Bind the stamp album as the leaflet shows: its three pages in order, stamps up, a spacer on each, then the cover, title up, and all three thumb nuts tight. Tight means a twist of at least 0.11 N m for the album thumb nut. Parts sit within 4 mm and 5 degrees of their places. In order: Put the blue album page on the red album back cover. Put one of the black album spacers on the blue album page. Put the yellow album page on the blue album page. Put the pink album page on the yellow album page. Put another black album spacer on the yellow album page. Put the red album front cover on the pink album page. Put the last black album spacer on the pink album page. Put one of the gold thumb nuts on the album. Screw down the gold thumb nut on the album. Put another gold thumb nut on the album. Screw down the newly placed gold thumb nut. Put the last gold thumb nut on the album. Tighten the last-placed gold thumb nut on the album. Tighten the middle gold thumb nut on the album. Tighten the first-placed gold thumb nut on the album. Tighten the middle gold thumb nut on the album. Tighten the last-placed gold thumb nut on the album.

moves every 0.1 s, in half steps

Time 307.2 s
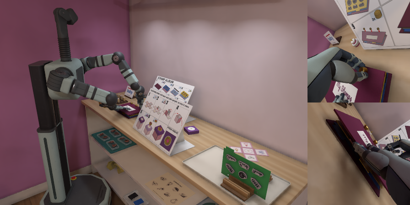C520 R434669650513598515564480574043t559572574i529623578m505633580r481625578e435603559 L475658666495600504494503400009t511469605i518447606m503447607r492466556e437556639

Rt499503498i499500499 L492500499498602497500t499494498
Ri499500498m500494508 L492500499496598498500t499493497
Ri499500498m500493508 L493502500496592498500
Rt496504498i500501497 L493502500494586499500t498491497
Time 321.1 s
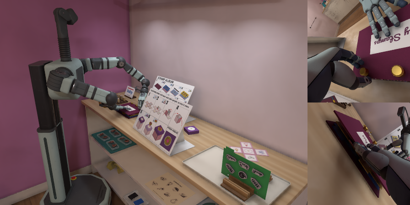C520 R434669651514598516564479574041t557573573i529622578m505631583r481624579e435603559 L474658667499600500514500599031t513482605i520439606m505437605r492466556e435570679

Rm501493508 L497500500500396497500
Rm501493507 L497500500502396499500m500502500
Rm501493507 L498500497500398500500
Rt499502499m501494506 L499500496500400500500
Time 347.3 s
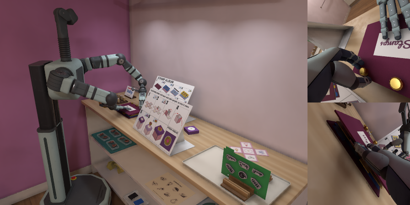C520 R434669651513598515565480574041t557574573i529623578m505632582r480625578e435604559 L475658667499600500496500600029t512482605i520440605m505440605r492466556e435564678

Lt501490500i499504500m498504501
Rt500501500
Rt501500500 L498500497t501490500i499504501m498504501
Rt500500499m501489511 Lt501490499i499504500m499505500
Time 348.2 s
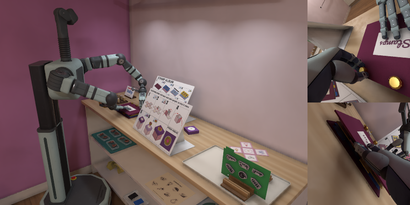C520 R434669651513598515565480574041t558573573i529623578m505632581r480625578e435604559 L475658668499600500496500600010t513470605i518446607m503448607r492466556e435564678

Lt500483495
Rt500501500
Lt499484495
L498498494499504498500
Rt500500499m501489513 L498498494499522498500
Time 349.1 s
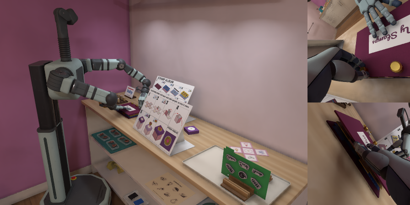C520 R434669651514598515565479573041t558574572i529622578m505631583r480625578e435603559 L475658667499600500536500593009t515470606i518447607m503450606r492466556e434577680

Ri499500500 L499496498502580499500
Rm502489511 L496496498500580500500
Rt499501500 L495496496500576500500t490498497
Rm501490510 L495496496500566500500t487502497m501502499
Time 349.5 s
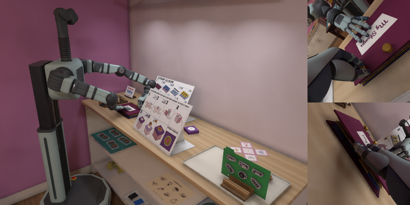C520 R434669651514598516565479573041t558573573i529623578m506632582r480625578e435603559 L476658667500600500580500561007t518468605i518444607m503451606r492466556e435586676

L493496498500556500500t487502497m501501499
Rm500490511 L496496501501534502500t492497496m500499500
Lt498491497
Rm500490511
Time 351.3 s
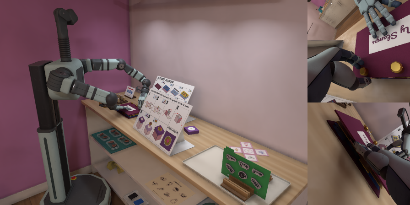C520 R434669651513598515565480574041t558574573i529623577m505632582r480625578e435604559 L475658667499600500525500597030t512482604i520439606m505440606r492466556e435574679

Rt497502499 L497498500500462500500
hold
Rt500499500
hold
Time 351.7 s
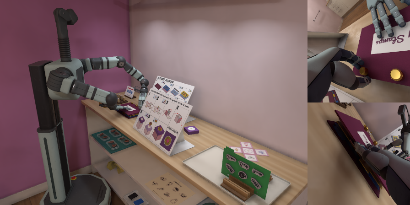C520 R434669651513598515564480574041t558574573i529623578m504632582r480625578e435604559 L475658667499600500514500599029t512481604i520440606m506440605r492466556e435569678

Lt501494500i498506499m498505500
Lt501491500i499504500m498504501
Ri500500499 L498498497t501491500i499504500m498504501
Rm500490512 Lt501490500i500504500m499505500
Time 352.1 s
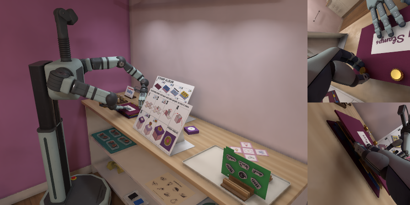C520 R434669651513598515565480574041t558573573i529622579m505632582r480625578e435604559 L475658667499600500514500599016t513473605i518444606m503445606r492466556e435569678

Lt501490499m500506499
Ri500501498 Lt501488498i500504500m500505499
Ri500501497 Lt501485496i499504500m500505499
Lt501483495m500506498
Ri500501496 Lm501507498
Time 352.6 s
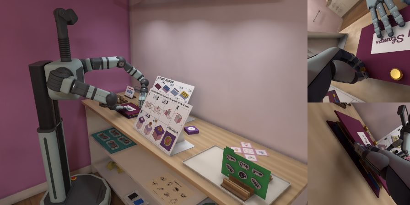C520 R434669651514598515565479574041t558573573i529622579m504631583r480625578e435604559 L475658667499600500514500599010t513470605i518446607m503448606r492466556e435569678

Rm501491510 Lt500483494i499506499
Ri500501498 Lt500483494
Ri500500501m501491510 Lt500482494
Ri500499503m501492509
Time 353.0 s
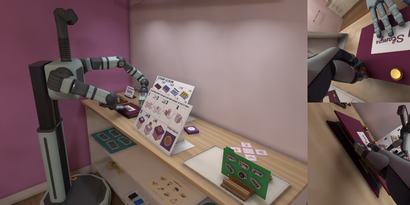C520 R434669651514598516565479573041t558573573i529623577m505631583r480625578e435604559 L475658667499600500514500599010t512470605i517446607m504448607r492466556e435569678

Ri500499502m501492508 Lt499491497
Rm501493507 Lt499487494
L498500497500504500500t499485494
Rm500493507 L499500496500524500500t500481492
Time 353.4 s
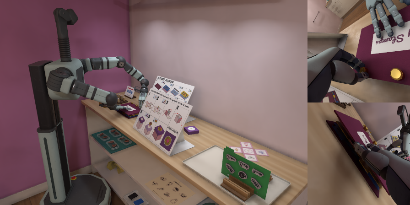C520 R434669651514598516565479573041t558573573i529623578m505631583r480625578e435604559 L475658667499600500517500599010t512471605i517446607m504449606r492466556e435570678

Rm500494506 L499498496500548500500t501477490e492552516
Rm500495505 L499498496500568500500t501473488
Rm501496504 L499498496500578500500e494566499
Rt499501500m501497503 L498496497502584499500
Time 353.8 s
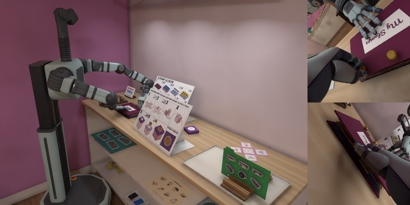C520 R434669651514598516565479574041t558573573i529623578m505631583r480625578e435603559 L476658667500600500561500579008t516467604i517444607m503449607r492466556e434582680

Rm501497502 L495496494500584500500t494494498
Rm501498501 L494496495500576500500t492492497
Rm500498501 L493496498500562500500t490489496i500509498m501504499
Rm499499500 L494496499503538500500t491484493m501501499
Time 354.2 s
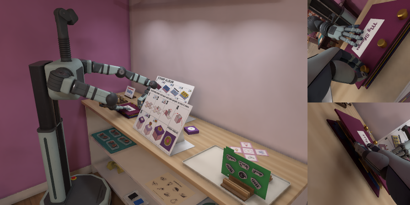C520 R434669651513598515564480574041t557574573i529623577m506632581r480625578e435604559 L476658666500600500591500541005t508467604i517445607m504454605r492466556e435588673

Rm499499500 L494496502503516500500t497480491m500498500
Rm499499499 L494496502t504481491i500507498m500501499
Rt501500500m498499499 Lt506489496
Ri499499502m498500499 L498498501500500500500t506500501i500505499
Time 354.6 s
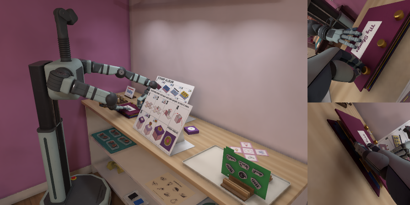C520 R434669651513598515564480574042t558574573i529624577m505633580r480625577e435604559 L475658666500600500593500537000t506454599i517448606m504449606r492466556e436588672

Rm498500498 Lt504507504
Rm499499499r501499502 Lt504513505
Rt499500500i500498503m499499499 L497498500t501512504i500503499m500504498
Rm499499499r501498502 L498496497t500502501i500500499m500501500
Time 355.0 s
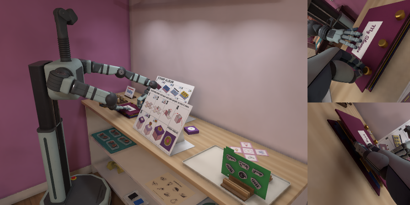C520 R434669651513598515565481574042t558574573i528624577m505634579r481625578e435604559 L475658666500600500593500537000t507459601i517449606m504451606r492466556e436588671

Rm499500498 L498494491500494500500t500497498i500498500m500498500
Ri501497503m499500498 L497490492500472500500t500496498
Ri501497503m499501497 L496484495500448500500t500501500i500498501m500497500
Rm499501496r500499500 L494480499502426499500t503512503i501496499m501496499e489468541
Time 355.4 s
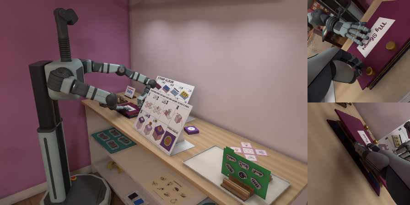C520 R434669651513598515565480574042t557574573i529623577m505634579r481624579e435604559 L475656665500600500580500560000t507458600i517447606m504447606r492466556e436584675

Ri500497503m499501496 L496478498502416499500t504518504i502494499m501494499e491456537
Rm499501496r500499500 L494482495498412501500t504519503i502492499m501491499e497430520
Ri500497504m499501496r501500499 L492486493498412501500t503514502i502495500m501494500e502406496
Rm499501495r501500499 L492490499500408500500i501498500m500498500e501402482
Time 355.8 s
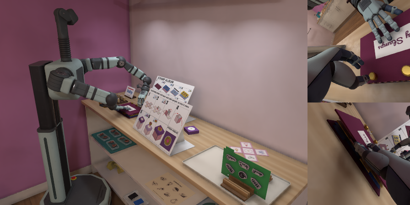C520 R434669651513598515565480574042t557574573i529623577m504634578r481624578e435604559 L475653665499600501528500596026t512478604i520440605m505439605r492466556e435569678

Ri501497505r500500498 L492494506500402497500t501504501e495410481
Rm500499501r500500498 L492498509500398497500m500501500
Rm501498505r499501497 L489498508499398498500
Ri500496505m501497506r499501496 L487500510500400500500
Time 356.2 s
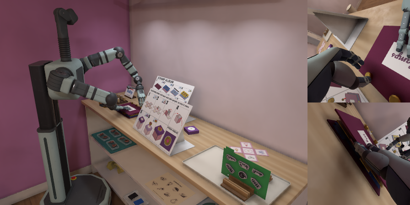C520 R434669651513598515565481574042t557574573i529623577m504634578r481625578e435604559 L473652667499600500456500590028t512481605i520440605m505440605r492466556e433551674

Ri500496505r499501496 L487500512500402500500
Rm501498503r500502495 L487498512500406500500
Ri500496505m501498504r500502495 L487498512502408499500
Rm501497505r500502494 L486498515502414499500
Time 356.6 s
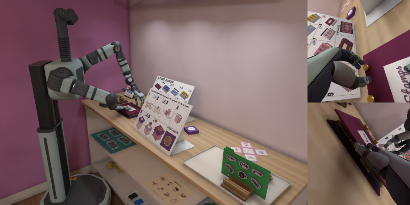C520 R434669651513598515565481574042t557574573i529623577m504634579r481626576e435604559 L471652670499600500409499541028t512481605i520440605m505440605r492466556e430541672

Rr500500499 L486498518502418499500
Rm501496505r500498502 L486500518500422500500
Rr500498504 L488498517500426500500
Rm501496506 L488500517500426500500
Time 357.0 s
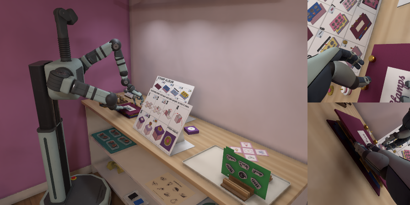C520 R434669651513598515565480574042t557574573i529623578m505633580r481625577e435604559 L468652674499600500401499487028t512481605i520440605m505440605r492466556e429536665

L488498517502424499500
Ri499496505m501495506 L488498517502422499500
Rm500495507 L489498516502420499500
Ri499496505r500499501 L491500514500414500500
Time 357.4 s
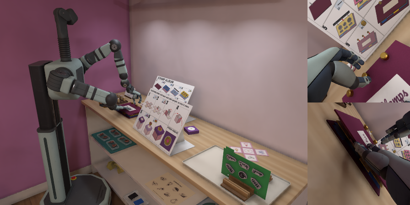C520 R434669651513598515565480574042t557574573i529623578m505633580r481625578e435604559 L466652678500600500423500436028t512481605i520440605m505440605r492466556e431537652

Rm500495507 L491500512500410500500
Rm501494507 L493500510500404500500
L494498509503402500500
L495500506501400502500
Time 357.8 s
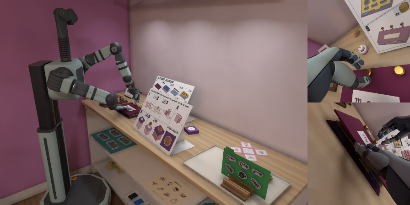C520 R434669651513598515565480574041t557574573i529623578m505633581r481624578e435604559 L465652680499600500482500402028t512481605i520440605m505440605r492466556e433541646

Rm501494507r500500501 L497500502500400500500
L497500502500402500500e516540505
L497502502500408500500
Rm501494508 L497506500500420500500
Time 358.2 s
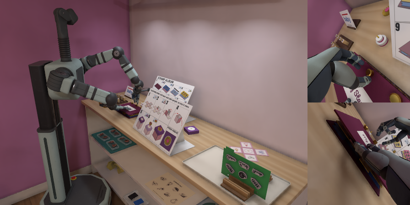C520 R434669651513598515565480574041t557574573i529622578m505632581r481624578e435604559 L465652681500600500542500409028t512481605i520440605m505440605r492466556e436548648

L497512500500430500500
L497516500500454500500
Rm501493508 L497518500500480500500
L496516498
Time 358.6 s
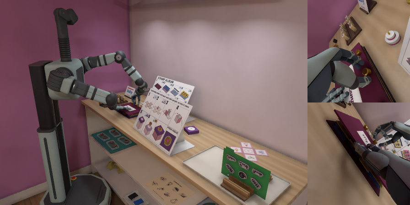C520 R434669651513598515565480574041t557574573i529622579m505632581r481624578e435604559 L465656681500600501571501430028t512481605i520440605m505440605r492466556e438556651

L498514497
L499510498
Ri500497504
Rm501493508
hold
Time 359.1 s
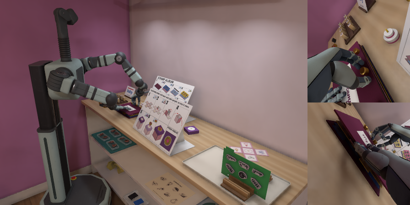C520 R434669651513598515565480574041t557574573i529622579m505632581r481624578e435604559 L465658681500600500571501429028t512481605i520440605m505440605r492466556e439558651

Rm501493509
Ri499497503 L498498501
L500498503
hold
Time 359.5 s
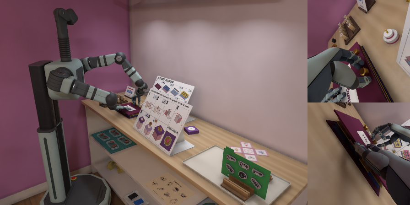C520 R434669651513598515565480573041t557574573i529622579m505632582r481624579e435604559 L465658681500600500571501429028t512481605i520440605m505440605r492466556e439558652

Ri500498503m500492509
hold
Ri500498503
Lt501497500i499501500m499501500
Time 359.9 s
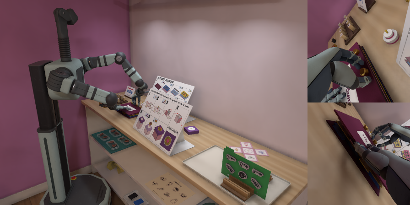C520 R434669651513598515565480574041t557574573i529622579m505632582r481624579e435604559 L465658682500600500571501429028t512481605i520440605m505440605r492466556e439558652

Ri500498502 Lt501490500i499504500m498504501
Rm501492509 Lm498504501
Lt501490500i499504501m499504501
Lt501488498i499504500m500506499
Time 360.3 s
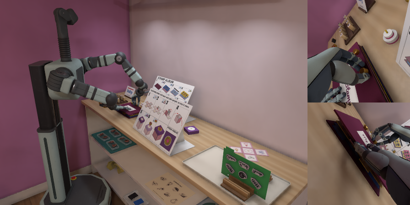C520 R434669651513598515565480574041t558574573i529622578m505632581r481624579e435604559 L465658681500600500571501429016t513473605i518444606m503445606r492466556e439558652

Lt501486497i499504500m500506499
Lt501483495i500505500m500505499
Ri499499502 Lt500483495m500506499
Lt500483495
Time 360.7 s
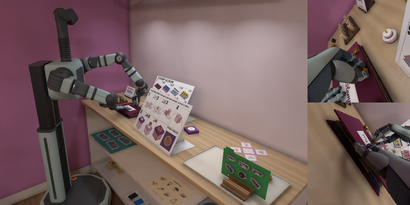C520 R434669651513598515565480574041t558574573i529623578m505632581r481624579e435604559 L465658681500600500571500429010t513470605i518446607m503448606r492466556e439558651

Rr500500499 Lt499483494i499507498m501506498
Lt498483494
Rm500491510 Lt498484494i499506499
Lt497484494
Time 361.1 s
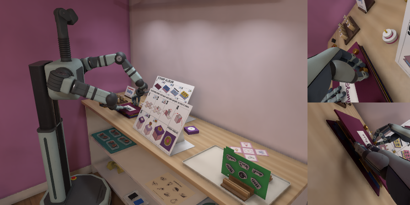C520 R434669651513598515565480574041t558574573i529623578m505632581r481624578e435604559 L465658681500600500571500429010t512470606i518447607m503448607r492466556e439558652

Rr500500501
L494500502500520500500
L493500500500548500500
L493500500501574502500
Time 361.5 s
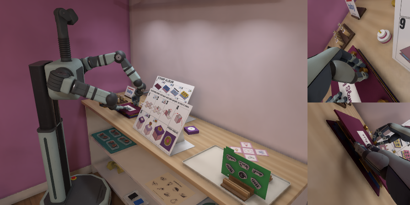C520 R434669651513598515565480574041t558574573i529623579m505632581r481624578e435604559 L465658681500600500553500415010t511470606i518448607m503448606r492466556e438555650

Ri500499501m500491510 L493500500501590502500
L493500500500598500500e487464467
L491500502500602500500
Rm500491511 L491500502501602502500
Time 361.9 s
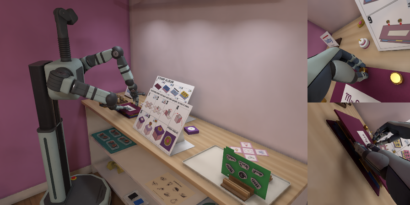C520 R434669651513598515565480574041t558574573i529623578m505632581r481624578e435604559 L465658681500600500485500401010t511470605i518447607m503448606r492466556e435547644

L491502502501598502500
L491502502500592500500
L492502503500586500500
L494500505500578500500
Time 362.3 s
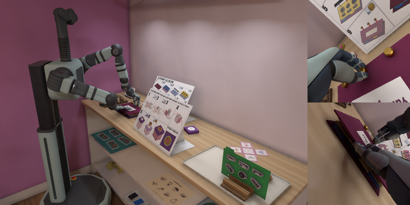C520 R434669651513598515565480574041t557574573i529623578m505632582r481624579e435604559 L464658680500600500429500430009t511469605i518447607m503447607r492466556e434544646

L494500505500572500500
L494502505500570500500
L494502505501568502500
L495502504501566502500
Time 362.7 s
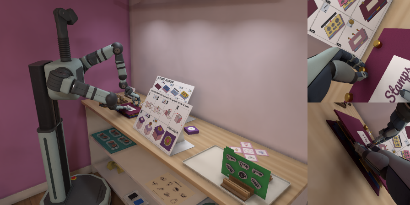C520 R434669651513598515565480574041t557574573i529623578m505632582r481624579e435604559 L464658681500600501404500472009t511469605i518446607m503447607r492466556e433542658

L496500505500566500500
L496500505500570500500
Rm500490510 L498502504500572500500
L498502504500578500500
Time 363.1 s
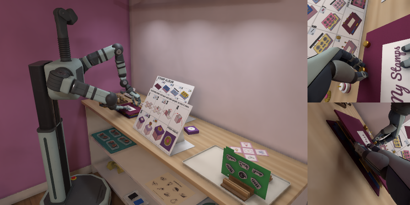C520 R434669651513598515565480574041t558574573i529623578m505632582r481624579e435604559 L463658681500600501402500521009t511469605i518446607m503447607r492466556e432545671

L499500506498584501500
L501500504500592500500
L501500504500598500500
L501500504500604500500
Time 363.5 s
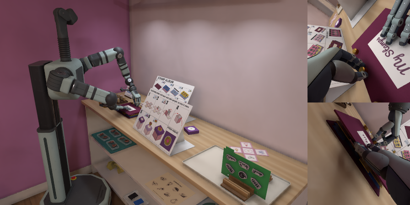C520 R434669651513598515565480574041t558574573i529623578m504632582r481624579e435604559 L463658682499600500437500578009t511469605i518446607m503447607r492466556e432552679

L501500502500608500500
L501500502500610500500e499562528
L500500500500610500500e492562536
L502498499500608500500e491560532
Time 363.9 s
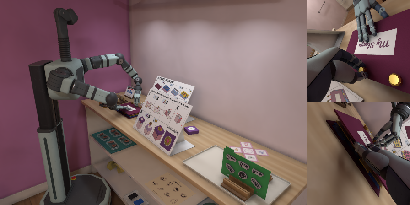C520 R434669651513598515565480574041t558574573i529623578m504632582r481624579e435604559 L464658682499600500501500600009t511469605i518447607m503447607r492466556e432564684

L502498499502606499500e496566521
Rm501491511 L502498499502604499500
L500498497500600500500
Ri500500501 L499498496500588500500
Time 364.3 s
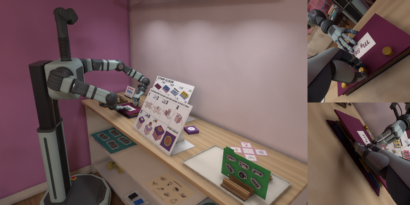C520 R434669651513598515565480574041t558574573i529623578m505632581r481624578e435603559 L465658683500600500569500573009t511469605i518446607m503446607r492466556e431577686

L499498496500576500500
L498498497500550500500
L498496497500522500500
Rm500490511
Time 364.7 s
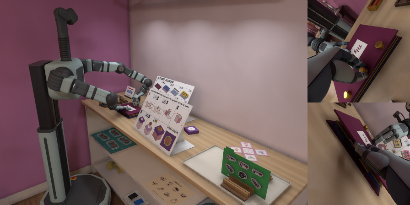C520 R434669651513598515565480574041t558574573i529623579m505632582r481624578e435603559 L465658682499600500591501542009t510469605i518446607m503446607r492466556e433581682

L495498496
L495498496502500499500
hold
hold
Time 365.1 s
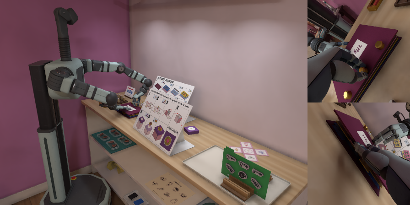C520 R434669651513598515565480574041t558574573i529622579m505632582r481624579e435603559 L465658682500600500591500542009t510469605i518447607m503447607r492466556e433581682

Lt498496499i499505499m501506498
Ri500500499 L496498498500498500500t499498499i500502499m500503499
Ri500500499 L495498496t500499500i500499500m500499500
Ri500500499 L495498496500496500500t500499500
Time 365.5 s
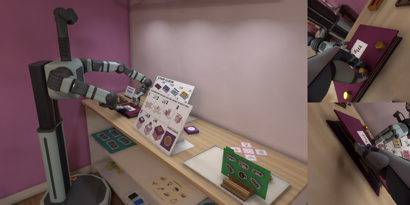C520 R434669651513598515565480574041t558574573i529622579m505632582r481624579e435603559 L465658682499600500590500543013t510471606i518446607m503446607r492466556e433581682

Ri500500498 L496498495500474500500t500499499i500499500
Ri500501498 L495498496500446500500t500499499i500499500m500499500
Ri500501497 L495498496500424500500t500500499i499498500m500497500e490460523
Ri501501497 L496498498500412500500t501505499i499495499m500495499
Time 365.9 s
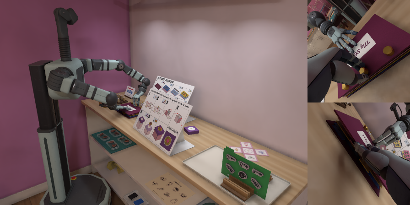C520 R434669651513598515565480574041t558574573i528622579m505632582r481624579e435603559 L464658682499600500565500576016t510473605i518444607m503444607r492466556e432577685

Ri501501496 L498498497502404499500t502509499i501495499m501493499
Ri501502495 L498498497502398499500t502510499i502495499m501493499
Ri501502494 L498498497499396498500t502506499i502498499m501496499
Ri501503494 L498498497499396498500t501502500m501500499
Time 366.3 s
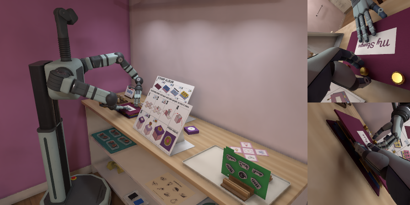C520 R434669651513598515565480574042t558574573i529624576m505632582r481624579e435603559 L464658682499600500496500600031t512482604i519440605m504437605r492466556e430563686

Ri500500499 L498498497500396500500m501502500
Ri499499503 L498498497502396499500m501503500e479440506
L499500496502398499500t500499500
Ri499498503 L500500497502400499500m500501500
